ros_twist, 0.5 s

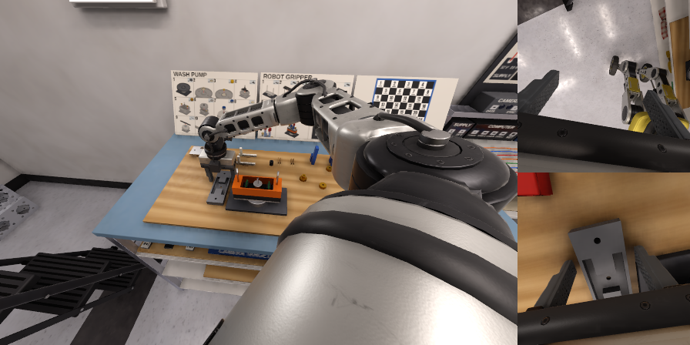R 475 -318 29, 0 0 -100, -84 -54 0, 76. L 288 365 387, 0 0 -100, 0 -100 0, 110. Base. Head -51 45. Camera 92 -63 499, 45 -55 -70, -77 -63 0

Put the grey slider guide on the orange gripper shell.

right_twist: {linear: {x: 0.000, y: 0.000, z: 0.018}, angular: {x: 0.00, y: 0.00, z: 0.00}}
right_gripper: {position: 0.045}
left_twist: {linear: {x: 0.000, y: 0.000, z: 0.000}, angular: {x: 0.00, y: 0.00, z: 0.00}}
left_gripper: {position: 0.110}
cmd_vel: {linear: {x: 0.000, y: 0.000}, angular: {z: 0.000}}
head: {pan: 0.00, tilt: 0.00}
